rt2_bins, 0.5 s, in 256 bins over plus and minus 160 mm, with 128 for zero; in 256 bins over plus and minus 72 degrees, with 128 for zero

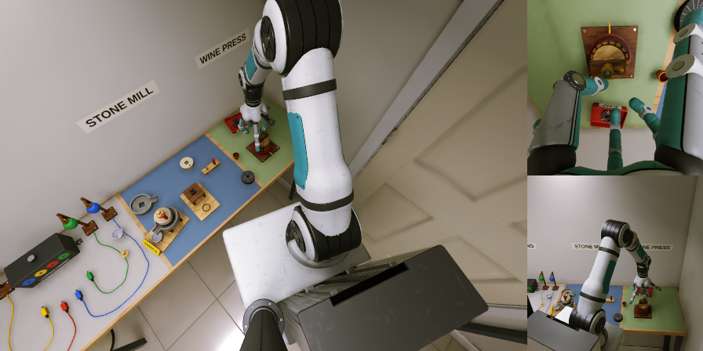R 577 -25 117, 0 0 -100, 54 84 0, 45, tips 0 -29 146, 109 -36 133, 18 25 146, -18 25 146, -113 -37 129. Camera 2 164 850, 43 -17 -89, -37 -93 0

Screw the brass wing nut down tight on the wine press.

0 98 129 128 128 128 152 180 128 128 128 128 128 128 128 128 128 128 128 128 128 128 128
